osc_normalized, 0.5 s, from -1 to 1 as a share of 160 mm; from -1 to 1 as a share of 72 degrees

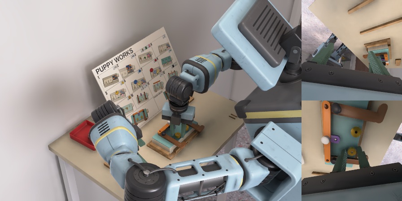R 446 114 63, -1 0 -100, -92 -38 1, 27. L 436 321 127, -34 -37 -87, 75 -66 -1, 90. Base. Camera -161 980 1068, 50 -59 -63, -77 -64 -1

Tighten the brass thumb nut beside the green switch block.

[0.000, -0.001, 0.053, 0.000, 0.000, 0.309, 0.51, 0.000, 0.000, 0.000, 0.000, 0.000, 0.000, -0.63, 0.000, 0.000, 0.000]
